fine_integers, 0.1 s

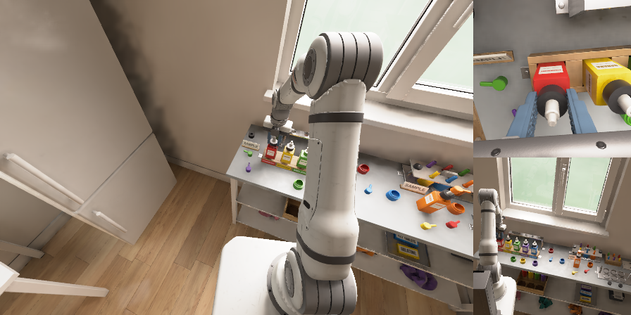R 596 60 125, 0 0 -100, -25 -97 0, 32. Base. Camera -1 159 750, 61 7 -79, 12 -99 0
59573,6035,12525,31130,-4012,-34,3239,0,0,0

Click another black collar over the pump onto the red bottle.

59608,5940,13098,31114,-4029,-92,0,-11,0,-1
